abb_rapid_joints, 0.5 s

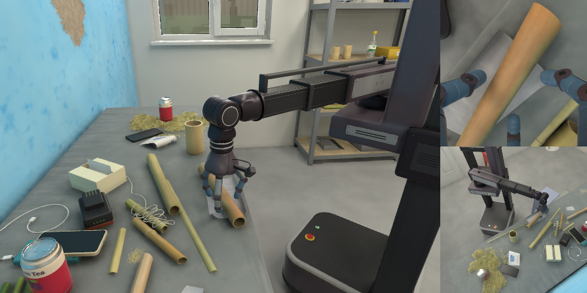R joints -74 148 148 0 -90 14, 249 708 836, 0 0 -100, 50 86 0, 72, tips 0 -44 146, 38 22 147, -38 22 146. Torso joints 603. Camera -164 1210 1295, 58 -70 -42, -77 -64 0
MoveAbsJ [-74.3,147.8,147.8,0.0,-90.0,14.5], vmax, fine, tool0;
g_MoveTo 71.9;
Set_thumb [0.0,-44.4,146.3];
Set_index [38.1,21.9,146.7];
Set_middle [-37.6,21.9,146.4];
Set_torso [602.6];

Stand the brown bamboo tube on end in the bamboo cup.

g_MoveTo 72.3;
Set_thumb [0.0,-44.6,146.2];
Set_index [37.5,21.9,146.8];
Set_middle [-37.3,21.5,146.0];
Set_torso [651.4];
